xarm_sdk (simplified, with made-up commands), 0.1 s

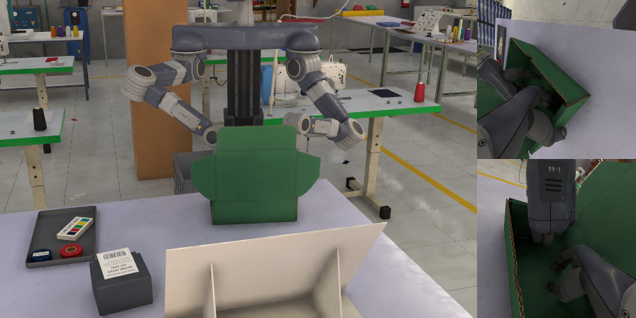R 517 -15 18, 0 0 -100, 66 75 0, 21, tips 15 29 124, 24 66 125, 6 65 125, -10 40 66, -21 39 60. L 502 108 36, 45 34 -83, -4 93 36, 33, tips 14 -21 124, 24 -71 125, 6 -66 126, -10 -40 66, -21 -39 59. Base. Camera 1942 -94 732, -93 3 -36, 4 100 0
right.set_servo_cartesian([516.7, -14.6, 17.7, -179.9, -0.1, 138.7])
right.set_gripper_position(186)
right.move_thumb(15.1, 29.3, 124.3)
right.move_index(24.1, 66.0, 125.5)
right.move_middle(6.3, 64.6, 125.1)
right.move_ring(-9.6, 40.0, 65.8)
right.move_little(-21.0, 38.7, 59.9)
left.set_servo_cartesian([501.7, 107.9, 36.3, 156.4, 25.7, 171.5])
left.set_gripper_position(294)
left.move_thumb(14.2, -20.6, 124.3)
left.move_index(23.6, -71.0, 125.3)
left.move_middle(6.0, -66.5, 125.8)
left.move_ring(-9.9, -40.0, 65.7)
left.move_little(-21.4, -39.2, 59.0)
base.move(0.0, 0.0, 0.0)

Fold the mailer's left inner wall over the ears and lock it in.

right.set_servo_cartesian([516.9, -14.9, 16.5, -179.7, -0.1, 138.7])
right.set_gripper_position(198)
right.move_thumb(14.8, 28.4, 124.5)
right.move_index(24.7, 65.9, 125.5)
right.move_middle(6.3, 65.0, 125.6)
right.move_ring(-9.7, 39.9, 65.7)
right.move_little(-20.8, 38.6, 59.9)
left.set_servo_cartesian([502.3, 111.9, 32.8, 155.5, 25.8, 171.1])
left.set_gripper_position(80)
left.move_thumb(16.7, -41.1, 119.9)
left.move_index(22.6, -61.0, 123.3)
left.move_middle(6.0, -58.5, 122.2)
left.move_ring(-9.9, -40.1, 63.6)
left.move_little(-20.9, -39.2, 57.4)
